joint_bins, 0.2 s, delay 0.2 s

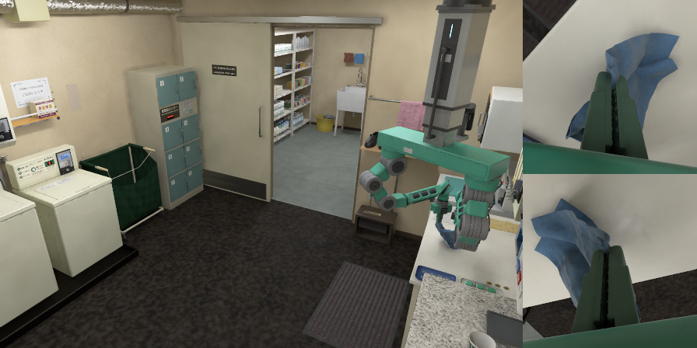R joints -31 -44 69 80 133 130 51, 312 -48 139, 0 1 -100, -92 -38 -1, 2. L joints -26 -48 75 76 137 125 41, 332 75 139, 3 -2 -100, 86 -51 3, 2. Torso joints 471. Base. Camera -1705 -918 1359, 52 75 -40, 82 -57 0

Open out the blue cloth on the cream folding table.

136 117 135 136 123 135 115 11 118 122 128 140 119 139 157 0 128 128 128 128
